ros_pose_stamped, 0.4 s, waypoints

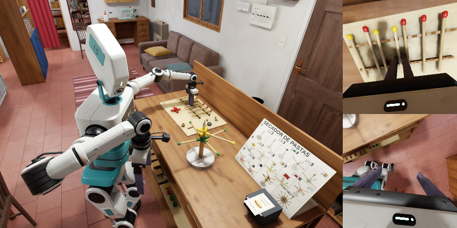R 295 -327 290, 0 0 -100, 0 -100 0, 128. L 460 656 28, 0 0 -100, 52 -86 0, 17. Base. Camera 449 -853 949, -8 82 -56, 99 11 1
right_pose: {position: {x: 0.2945, y: -0.3268, z: 0.2904}, orientation: {x: -1.000, y: 0.000, z: 0.000, w: 0.000}}
right_gripper: {position: 0.1280}
left_pose: {position: {x: 0.4598, y: 0.6562, z: 0.0281}, orientation: {x: -0.963, y: -0.269, z: 0.001, w: 0.002}}
left_gripper: {position: 0.0166}
base: {forward: 0.0000, left: 0.0000, turn_left: 0.000}

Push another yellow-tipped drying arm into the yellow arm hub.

right_pose: {position: {x: 0.2945, y: -0.3268, z: 0.2903}, orientation: {x: -1.000, y: 0.000, z: 0.000, w: 0.000}}
left_pose: {position: {x: 0.4601, y: 0.6560, z: 0.0243}, orientation: {x: -0.963, y: -0.269, z: -0.001, w: 0.001}}
left_gripper: {position: 0.0000}
